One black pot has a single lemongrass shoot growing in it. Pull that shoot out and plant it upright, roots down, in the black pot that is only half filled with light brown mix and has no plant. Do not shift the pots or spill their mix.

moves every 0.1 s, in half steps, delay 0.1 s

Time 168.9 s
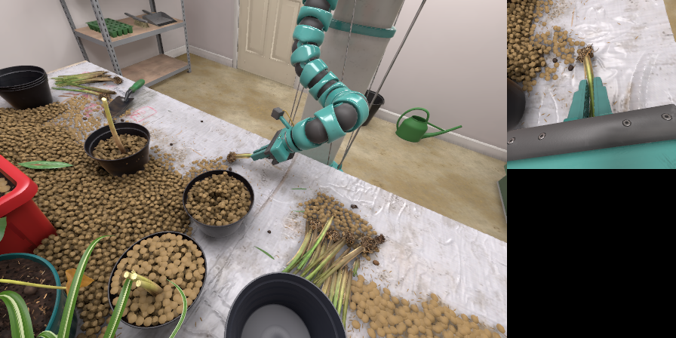C546 R512623383437573527541502591009e580589411

R497498486476516481500
R495496487473518479500
R495496487473518479500
R495496487474518477500
R496496488474518477500
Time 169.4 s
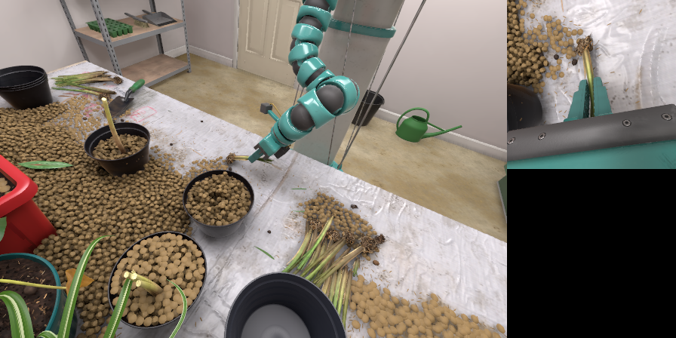C546 R510622379455588517557513581008e572582409

R492492490475520480500
R490490490475520480500e463470504
R487490491475522483500e465472508
R487490494476526489500e471478507
R491498492478530490500
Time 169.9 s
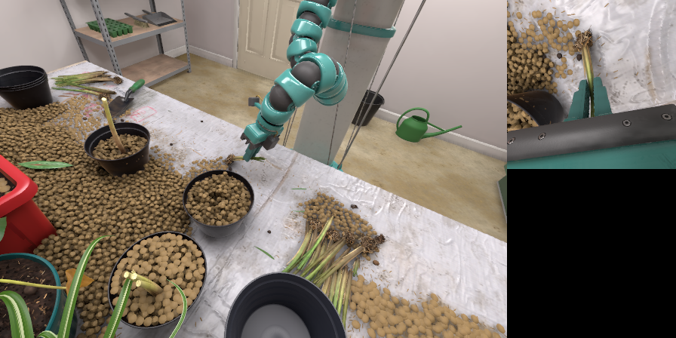C546 R507620377472596503574520564009e563575409

R486490493480530491500
R482480495481530492509
R481482499480532494500
R478482500480532494500
R478480500480532494500
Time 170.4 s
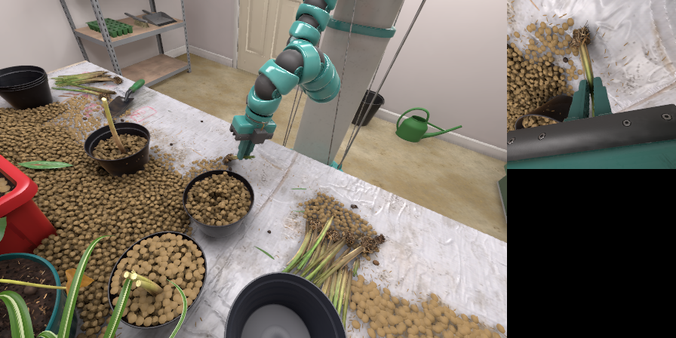C546 R502616375479597492590523536008e557573410

R477480501480532494500
R478480504480530494500
R477482506480532494500
R477482506480532494500
R478484507482532495500
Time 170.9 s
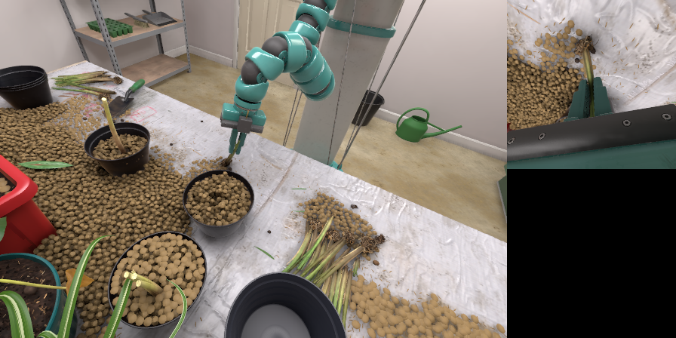C546 R495612376481596480598520504009e552571411

R477484509483532493500
R479486510486534493500
R478486511490536493500
R480488511493536493500
R480490511491536492500
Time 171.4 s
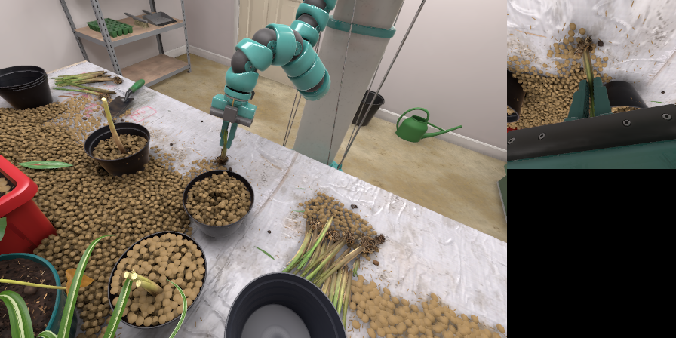C546 R489609378481595475595512471009e548570412

R481492514491536492500
R481492514491534492500
R481492514491534492500
R481492514491536492500
R483494515491536492500
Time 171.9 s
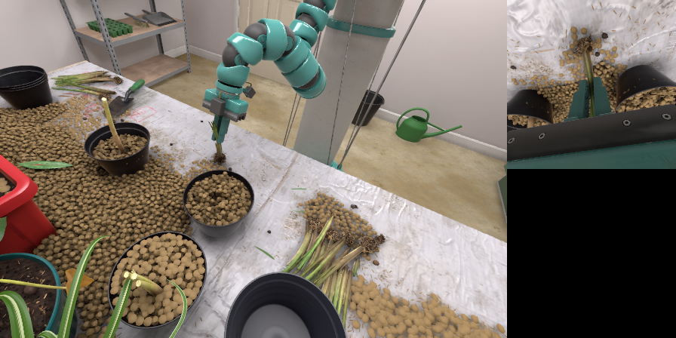C546 R483607381480594474581501441009e543569413

R481494516491536492500
R481496516491536492500
R483496515491534492500
R486496513493528493500
R492496509495520497500
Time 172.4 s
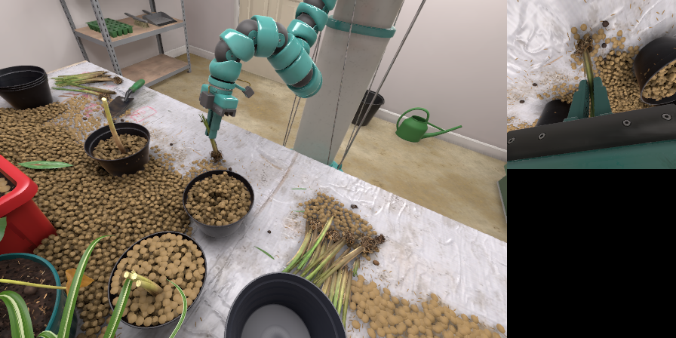C546 R478607385480594473559490420009e540568415

R497496505497512498500
hold
R502498501500500500500
hold
hold
